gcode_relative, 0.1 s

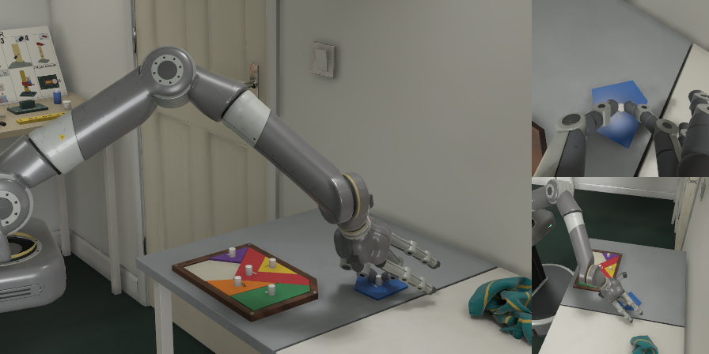R 791 -134 31, 50 35 -80, 69 -71 12, 8, tips 0 -15 175, 30 114 165, 0 16 178, -30 115 165. Camera -61 -1603 812, 36 88 -32, 93 -38 0

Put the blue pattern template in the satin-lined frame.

G91 G1 X-3.5 Y2.6 Z14.2 A0.0 B0.0 C-1.0 S0.0
M100 (thumb) 0.0 -4.4 3.1
M100 (index) 0.0 -2.5 1.3
M100 (middle) 0.0 5.4 3.9
M100 (ring) 0.0 -2.6 1.4
